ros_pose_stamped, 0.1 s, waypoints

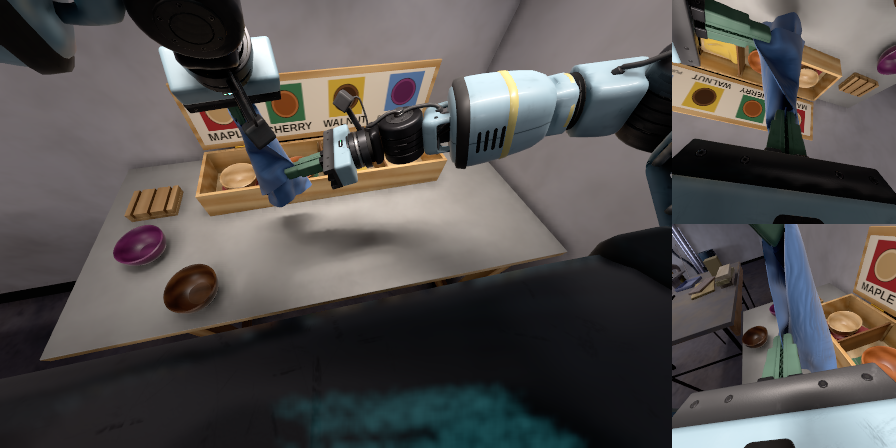R 487 2 253, 16 92 -34, 99 -17 0, 2. L 510 59 358, 61 8 -79, -12 99 1, 2. Base. Head -12 55. Camera 147 -14 551, 56 -11 -82, -20 -98 0
right_pose: {position: {x: 0.4868, y: 0.0019, z: 0.2527}, orientation: {x: -0.627, y: -0.528, z: -0.439, w: 0.368}}
right_gripper: {position: 0.0019}
left_pose: {position: {x: 0.5102, y: 0.0590, z: 0.3584}, orientation: {x: -0.058, y: 0.945, z: 0.024, w: 0.322}}
left_gripper: {position: 0.0020}
base: {forward: 0.0000, left: 0.0000, turn_left: 0.000}
head: {pan: -0.201, tilt: 0.967}

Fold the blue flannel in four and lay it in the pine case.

right_pose: {position: {x: 0.4849, y: -0.0140, z: 0.2647}, orientation: {x: -0.647, y: -0.575, z: -0.374, w: 0.332}}
right_gripper: {position: 0.0000}
left_pose: {position: {x: 0.5078, y: 0.0737, z: 0.3530}, orientation: {x: 0.075, y: 0.950, z: -0.020, w: 0.303}}
left_gripper: {position: 0.0000}
base: {forward: 0.0002, left: 0.0000, turn_left: 0.000}
head: {pan: -0.209, tilt: 0.959}
